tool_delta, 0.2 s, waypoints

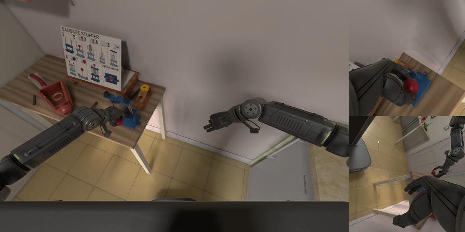R 182 597 327, -2 93 37, -95 10 -31, 60, tips 13 3 104, 20 75 106, 5 76 105, -9 34 55, -18 33 50. L -265 619 365, -14 98 10, -55 0 -84, 31, tips 13 -17 104, 20 -60 105, 6 -61 105, -8 -36 47, -18 -35 42. Base. Head 0 57. Camera 790, 0 84 54, 100 0 0

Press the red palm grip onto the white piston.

R500500500500500500500t500500500i500499500m500501500r500500499l500500500 L446456412504500526486t501484496i499507499m500508498r500500500l501502502 B500500499 E501500
